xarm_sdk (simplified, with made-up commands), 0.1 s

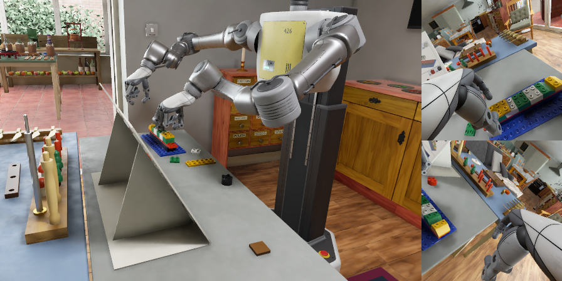R 548 -372 112, 0 0 -100, 98 22 0, 24, tips 15 22 122, 17 78 124, 7 47 80, -11 43 71. L 539 -94 79, 2 -18 -98, -100 6 -3, 15, tips 16 -28 122, 18 -73 124, 7 -47 80, -11 -43 71. Base. Camera 986 863 414, -52 -79 -33, -85 53 5
right.set_servo_cartesian([547.6, -371.9, 112.0, 180.0, -0.2, 102.6])
right.set_gripper_position(197)
right.move_thumb(15.1, 22.4, 122.0)
right.move_index(17.0, 78.1, 123.8)
right.move_middle(7.1, 47.0, 80.0)
right.move_ring(-10.7, 43.4, 70.9)
left.set_servo_cartesian([539.0, -94.4, 79.2, -178.1, -10.1, -93.8])
left.set_gripper_position(126)
left.move_thumb(16.0, -28.5, 122.2)
left.move_index(17.6, -73.4, 124.2)
left.move_middle(6.5, -46.5, 79.8)
left.move_ring(-10.8, -43.1, 71.3)
base.move(0.0, 0.0, 0.0)

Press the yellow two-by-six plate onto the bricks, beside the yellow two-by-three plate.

right.set_servo_cartesian([543.8, -337.8, 107.3, 180.1, -1.0, 108.2])
right.set_gripper_position(148)
right.move_thumb(15.8, 25.9, 121.9)
right.move_index(18.0, 73.7, 123.8)
right.move_middle(7.1, 47.0, 80.1)
right.move_ring(-10.7, 43.3, 70.3)
left.set_servo_cartesian([539.4, -59.0, 85.2, -178.3, -9.3, -94.3])
left.set_gripper_position(128)
left.move_thumb(15.6, -28.0, 122.1)
left.move_index(17.6, -73.1, 124.2)
left.move_middle(6.5, -46.9, 79.4)
left.move_ring(-10.8, -43.1, 71.4)
base.move(0.0, 0.1, 0.0)
